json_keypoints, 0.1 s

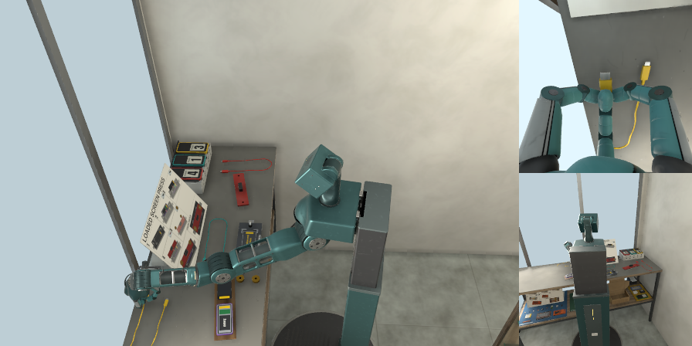R 669 240 37, 0 -5 -100, -91 42 -2, 14, tips 0 -13 136, 15 8 136, 13 -8 124. Base. Camera -71 1085 1646, 21 -69 -69, -97 -24 -5
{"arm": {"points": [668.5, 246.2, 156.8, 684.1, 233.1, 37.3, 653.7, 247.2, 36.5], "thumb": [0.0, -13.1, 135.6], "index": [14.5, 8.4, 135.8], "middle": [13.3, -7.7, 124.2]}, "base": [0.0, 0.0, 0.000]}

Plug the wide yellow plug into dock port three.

{"arm": {"points": [650.2, 263.7, 185.1, 660.1, 252.5, 65.7, 642.0, 260.9, 65.0], "thumb": [0.0, -1.1, 127.2], "index": [-2.1, -1.7, 122.4], "middle": [14.0, -7.9, 123.5]}}
